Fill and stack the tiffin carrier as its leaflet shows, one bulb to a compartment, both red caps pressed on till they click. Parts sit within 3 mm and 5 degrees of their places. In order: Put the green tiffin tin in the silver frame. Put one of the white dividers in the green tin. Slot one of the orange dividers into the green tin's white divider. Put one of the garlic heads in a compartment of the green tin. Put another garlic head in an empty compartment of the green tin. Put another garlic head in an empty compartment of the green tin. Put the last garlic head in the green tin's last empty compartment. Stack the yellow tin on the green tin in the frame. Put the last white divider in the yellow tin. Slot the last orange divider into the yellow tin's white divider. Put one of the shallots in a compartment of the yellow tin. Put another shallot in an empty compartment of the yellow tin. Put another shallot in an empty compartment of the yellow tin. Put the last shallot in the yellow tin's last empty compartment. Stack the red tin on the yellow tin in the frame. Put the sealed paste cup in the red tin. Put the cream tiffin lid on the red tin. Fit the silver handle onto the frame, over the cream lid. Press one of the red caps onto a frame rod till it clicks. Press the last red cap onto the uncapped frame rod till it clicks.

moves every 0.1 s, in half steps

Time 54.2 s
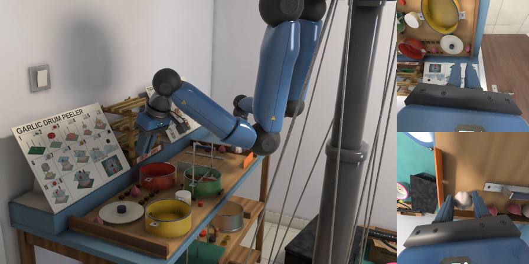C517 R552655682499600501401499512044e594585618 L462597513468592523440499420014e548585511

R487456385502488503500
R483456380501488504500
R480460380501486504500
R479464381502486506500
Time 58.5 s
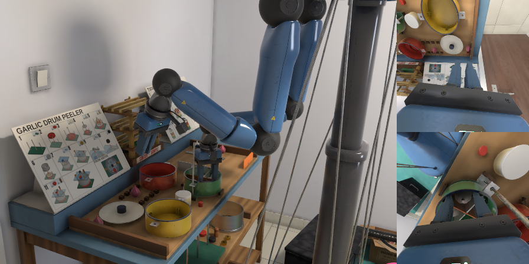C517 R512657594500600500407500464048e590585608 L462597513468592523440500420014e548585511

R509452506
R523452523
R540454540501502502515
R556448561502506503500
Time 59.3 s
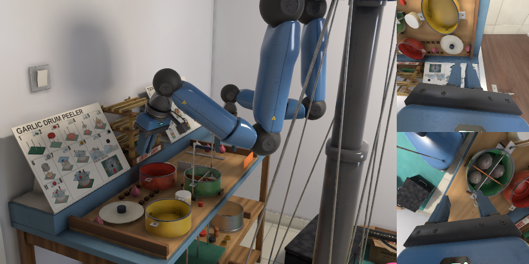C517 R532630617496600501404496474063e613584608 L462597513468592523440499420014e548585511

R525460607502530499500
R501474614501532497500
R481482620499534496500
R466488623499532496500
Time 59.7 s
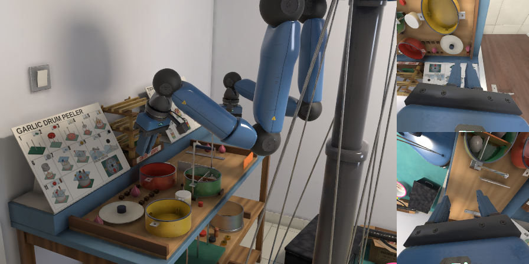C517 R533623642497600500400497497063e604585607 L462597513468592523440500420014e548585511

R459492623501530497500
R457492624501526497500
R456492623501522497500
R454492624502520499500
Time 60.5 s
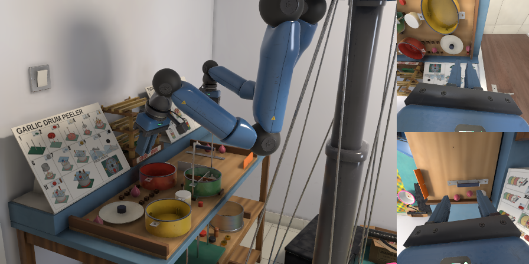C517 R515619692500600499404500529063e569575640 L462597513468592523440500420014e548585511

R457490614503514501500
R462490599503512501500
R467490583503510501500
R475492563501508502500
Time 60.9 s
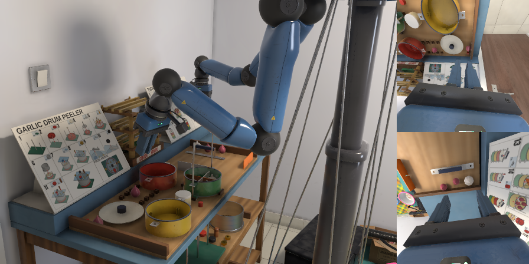C517 R506616717500600499408501539063e558561657 L462597513468592523440499420014e548585511

R482496544501506502500
R487498531
R492500520502502499500
R497500509500502500500
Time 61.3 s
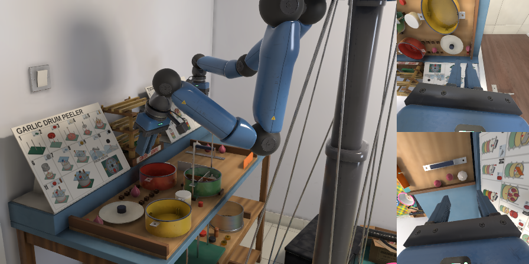C517 R503615724501600499409501542063e554553663 L462597513468592523440499420014e548585511

hold
hold
hold
R500506500 L500506500
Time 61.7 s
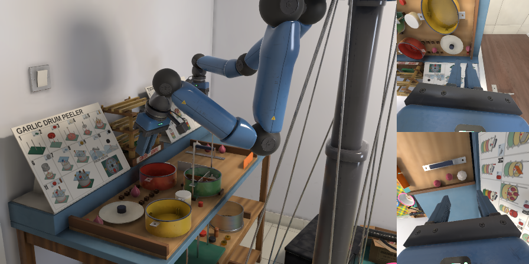C517 R503615724500600499409500542063e554553663 L462597513468592523440499420014e548585511

R500514500e501514497 L500514500e494512499
R500526500e501528497 L502526499e494526499
R500538500e499538498 L500538500e494536499
R498546501e500540500 L500546500e497540499
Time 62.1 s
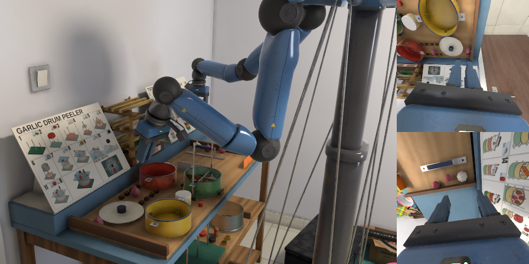C517 R503622724500600499409500542063e554558663 L462604513468592523440499420014e549590511

R498556501e498540501 L500556500e503542501
R498550501e500540500 L500552500e500540500
R498542501e499542498 L500544500e496540498
R500540500e501542497 L500540500e494540499
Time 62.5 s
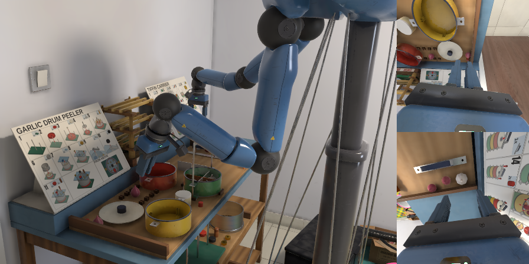C517 R503632724500600499409500542063e554567663 L462614513468592523440499420014e549600511

R500542500e502542499 L502542499e494540499
R500544500e500542500 L502542499e494540499
R500542500e500542500 L500542500e494540499
R500542500e500540500 L500540500e494540499
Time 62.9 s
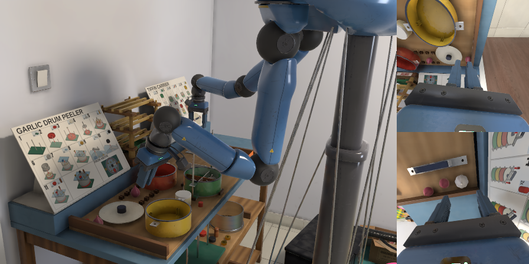C517 R503641724500600499409500542063e554576663 L462623513468592523440499420014e549609511

R498544501e500540500 L500542500e494540499
R498542501e500542500 L500544500e494540499
R500540500e502542499 L500544500e494542499
R500542500e502542499 L500542500e494540499
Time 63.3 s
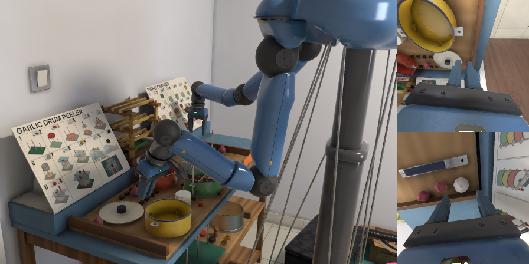C517 R503649724500600499409500542063e554585663 L462631513468592523440499420014e549618511

R501540502e502542499 L500538500e492540498
R501528502e502540499 L500528500e489538498
R500514500e502524499 L500514500e489522498
hold
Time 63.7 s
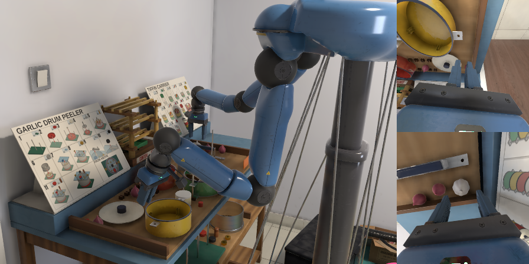C517 R503655724500600499409500542063e554593663 L462637513468592523440499420014e548626511

hold
R500504500 L502504499
hold
hold
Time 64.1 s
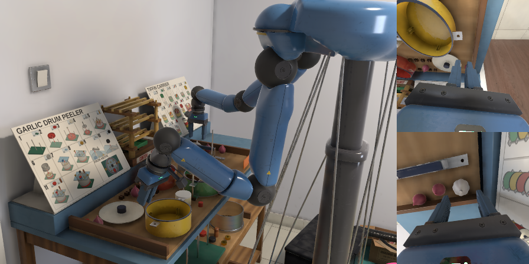C517 R503655724500600499409500542063e554593663 L462637513468592523440500420014e548625511

R502514499
R504530495502500499500
R504542495
R501546497
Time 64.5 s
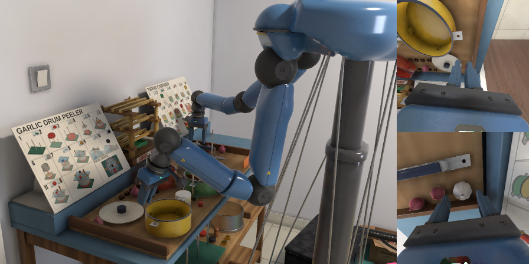C517 R503661723501600500409501542063e554593663 L462637513468592523440499420014e548625511

R500540500501500502500
R498528501
R498516501
hold
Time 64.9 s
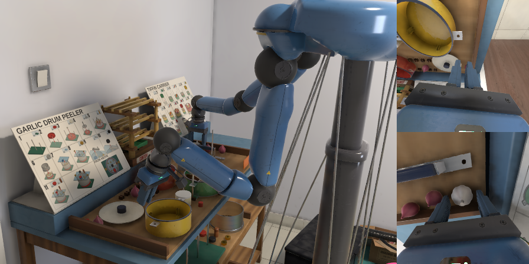C517 R503667723500600500409500542063e553592663 L462637513468592523440499420014e548625511

R500504500
R500504500500500500460
R501502502500500500460
R501502502500500500460
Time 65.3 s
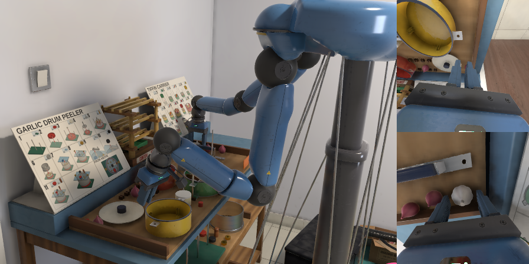C517 R503667723500600500409500542056e553593663 L462637513468592523440499420014e548625511

hold
R498502501500500500460
R498502501500500500490
R500502500500500500490
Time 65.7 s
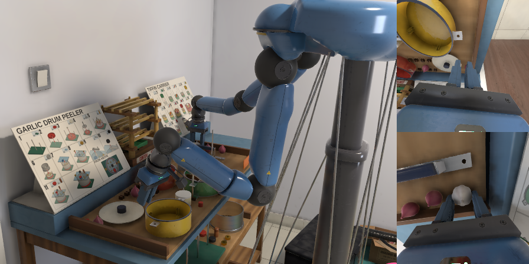C517 R503667723500600500409500542044e553592663 L462637513468592523440499420014e548625511

R500502500500500500490
hold
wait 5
R498504501
hold
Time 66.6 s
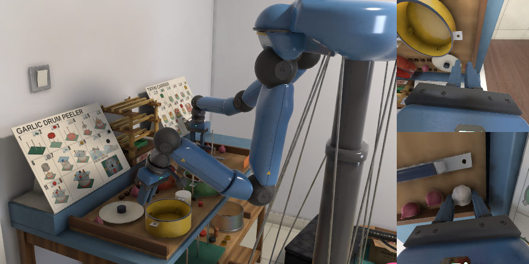C517 R503667723500600500409500542044e553592663 L462637513468592523440499420014e548625511

R498502501
hold
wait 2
R500500500 L500500500
R500490500e500488500 L500490500e494488499
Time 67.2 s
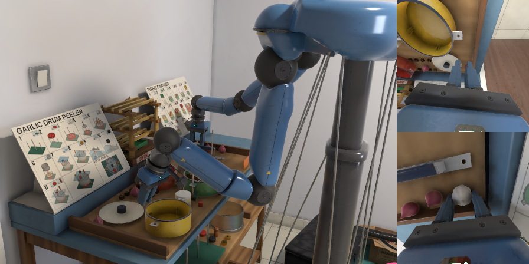C517 R503666723500600500409500542044e553592663 L462637513468592523440500420014e548625511

R500476500e500472500 L500476500e496472498
R499464503e500460500 L500464500e497460499
R500456500e500460500 L502458499e493458497
R500448500e503464498 L502448499e488458496
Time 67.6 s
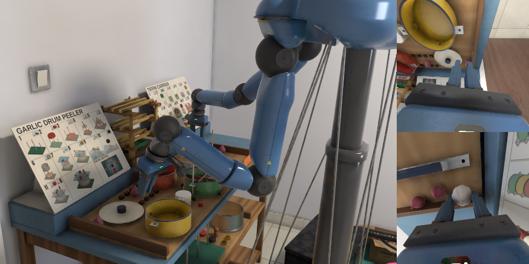C517 R503657723500600500409500542044e553585663 L462627513468592523440499420014e548618511

R500454500e502462499 L500452500e489460498
R500462500e500460500 L500462500e494460499
R498462501e500460500 L500466500e494460499
R498464501e500460500 L500466500e496460498
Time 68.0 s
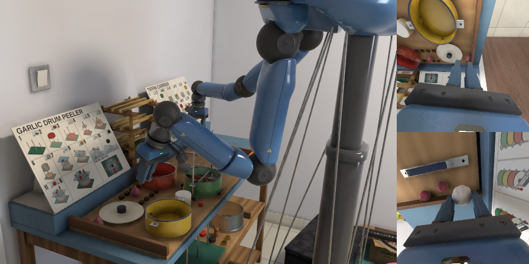C517 R503647723500600500409500542044e553576663 L462618513468592523440499420014e547609511

R500464500e500460500 L500464500e496460498
R500460500e500460500 L502460499e494458499
R500460500e500460500 L502460499e494458499
R501462502e500460500 L500462500e494458499
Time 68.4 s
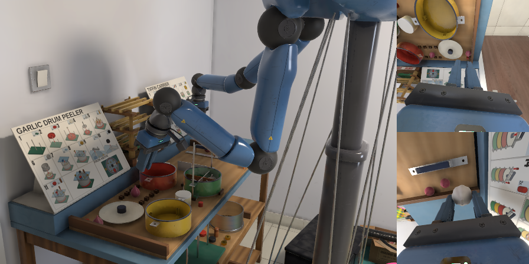C517 R503638723500600500409500542044e553567663 L462608513468592523440499420014e547600511

R501462502e500460500 L500462500e494460499
R500462500e500460500 L500462500e494460499
R498462501e500458500 L500462500e494458499
R498468501e498456501 L500468500e497458499
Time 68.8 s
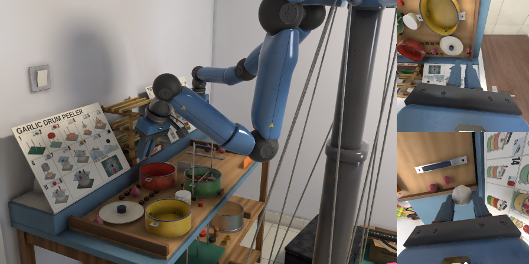C517 R503629724500600500409500542043e553558663 L462599513468592523440499420014e547590511

R500478500e497458502 L500478500e503462501
R500490500e498478501 L500490500e500478500
hold
hold
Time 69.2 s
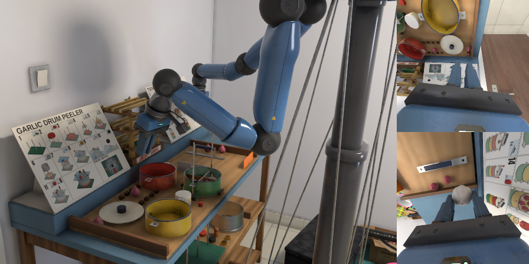C517 R503627723500600500409500542043e553552664 L462597513468592523440500420014e548585511

hold
R500502500
L502502499
R497502485500498500500 L506510501499506498500
